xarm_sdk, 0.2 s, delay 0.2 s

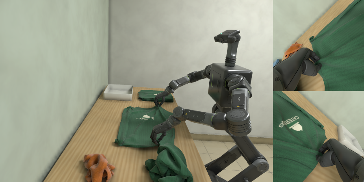R 417 -293 48, 3 0 -100, 100 -6 3, 0, tips 14 46 121, 16 60 125, 3 59 125, -13 54 121, -28 56 109. L 460 294 48, 3 0 -100, -100 7 -3, 0, tips 16 -46 121, 20 -61 125, 4 -60 124, -13 -56 122, -28 -58 110. Base. Camera 572 1376 678, 3 -96 -29, -100 -4 5
right.set_servo_cartesian([417.5, -292.5, 47.8, 178.2, 0.1, 86.8])
right.set_gripper_position(0)
right.move_thumb(14.2, 45.9, 120.9)
right.move_index(15.7, 60.1, 124.6)
right.move_middle(3.1, 58.9, 125.2)
right.move_ring(-12.9, 53.6, 121.2)
right.move_little(-28.0, 56.1, 109.4)
left.set_servo_cartesian([460.0, 294.0, 47.7, -178.3, -0.1, -94.2])
left.set_gripper_position(0)
left.move_thumb(16.4, -46.1, 120.6)
left.move_index(20.5, -61.3, 124.8)
left.move_middle(4.2, -59.8, 124.4)
left.move_ring(-12.7, -55.9, 121.9)
left.move_little(-28.0, -57.5, 109.6)
base.move(0.0, 0.0, 0.0)

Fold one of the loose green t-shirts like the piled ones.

right.set_servo_cartesian([447.1, -295.5, 106.8, 177.2, 0.2, 87.7])
right.set_gripper_position(3)
right.move_thumb(20.2, 72.4, 105.8)
right.move_index(19.4, 39.0, 116.0)
right.move_middle(4.2, 48.7, 120.6)
right.move_ring(-12.9, 54.0, 121.2)
right.move_little(-27.9, 56.0, 109.4)
left.set_servo_cartesian([481.1, 296.8, 106.3, -177.1, 0.1, -93.3])
left.move_thumb(20.1, -71.4, 105.8)
left.move_index(19.9, -41.1, 116.6)
left.move_middle(4.2, -49.8, 120.4)
left.move_ring(-12.7, -55.5, 121.8)
left.move_little(-27.9, -58.3, 109.6)
base.move(-0.1, 0.0, 0.0)
